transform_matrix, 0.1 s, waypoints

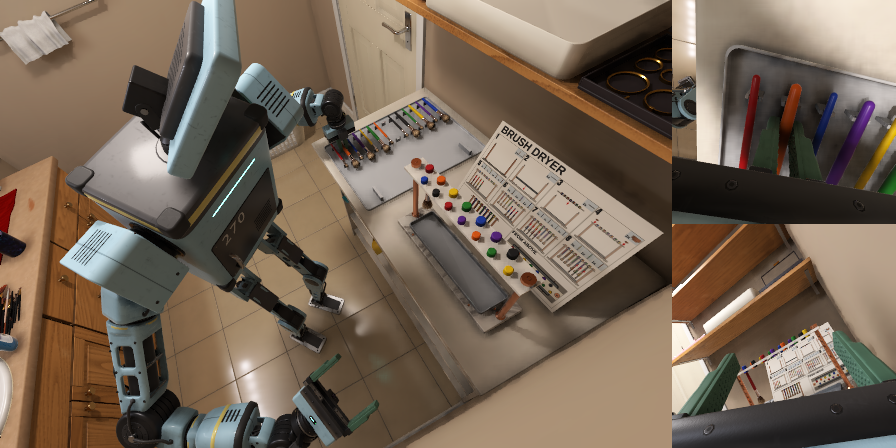R 506 -249 222, 51 73 45, 86 -41 -31, 99. L 101 514 22, 0 0 -100, 64 77 0, 12. Base. Camera 632 -272 906, -38 42 -82, 89 41 -20
right matrix: 0.041 0.860 0.509 0.506 -0.545 -0.408 0.733 -0.249 0.838 -0.307 0.452 0.222; gripper: 0.099
left matrix: -0.771 0.637 0.001 0.101 0.637 0.771 0.002 0.514 0.001 0.003 -1.000 0.022; gripper: 0.012
base: 0.000 0.000 0.000

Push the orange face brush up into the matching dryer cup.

right matrix: 0.030 0.864 0.502 0.506 -0.545 -0.407 0.733 -0.249 0.838 -0.296 0.459 0.222
left matrix: -0.776 0.631 0.007 0.101 0.631 0.776 -0.004 0.514 -0.008 0.001 -1.000 0.022; gripper: 0.000
